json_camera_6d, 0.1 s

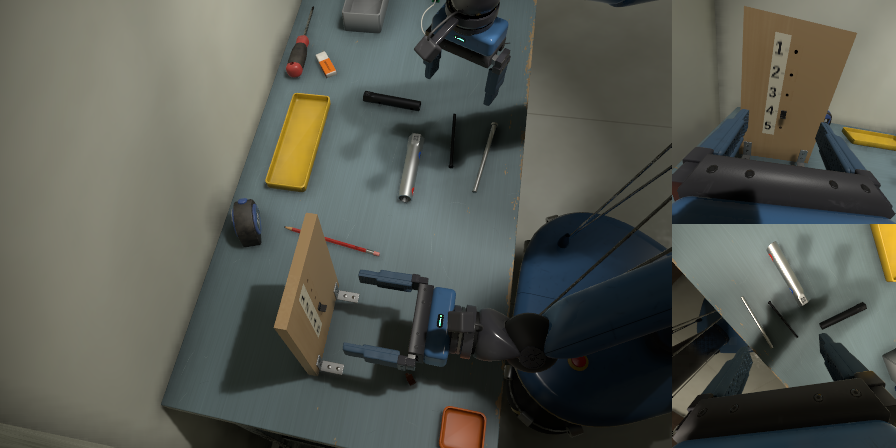R 196 -224 857, 10 46 88, -80 -49 35, 94. L 34 122 751, -97 -14 21, 22 -88 43, 94. Base. Camera 836, -12 -46 -88
{"right": {"position": [0.196, -0.224, 0.857], "rotation": [-0.588, 0.742, -0.323, -0.803, -0.486, 0.345], "gripper": 0.094}, "left": {"position": [0.034, 0.122, 0.751], "rotation": [-0.126, -0.458, -0.880, 0.218, -0.878, 0.426], "gripper": 0.094}, "base": [0.000, 0.000, 0.000]}

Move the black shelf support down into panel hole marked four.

{"right": {"position": [0.196, -0.224, 0.857], "rotation": [-0.588, 0.742, -0.323, -0.803, -0.486, 0.345], "gripper": 0.094}, "left": {"position": [0.048, 0.122, 0.744], "rotation": [-0.122, -0.457, -0.881, 0.218, -0.878, 0.426], "gripper": 0.094}, "base": [0.000, 0.000, 0.000]}
